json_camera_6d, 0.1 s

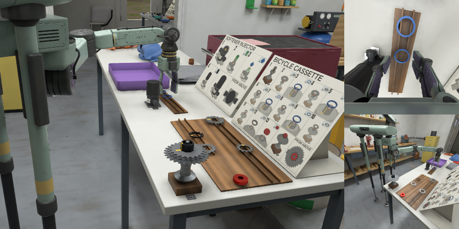R -20 -113 1541, -5 92 38, 87 -15 47, 55. Base. Camera 1322, 5 -93 -37
{"arm": {"position": [-0.020, -0.113, 1.541], "rotation": [-0.489, -0.351, 0.799, 0.871, -0.147, 0.469], "gripper": 0.055}, "base": [0.000, 0.000, 0.000]}

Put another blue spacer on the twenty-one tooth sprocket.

{"arm": {"position": [-0.019, -0.103, 1.545], "rotation": [-0.489, -0.351, 0.799, 0.871, -0.147, 0.469], "gripper": 0.055}, "base": [0.000, 0.000, 0.000]}
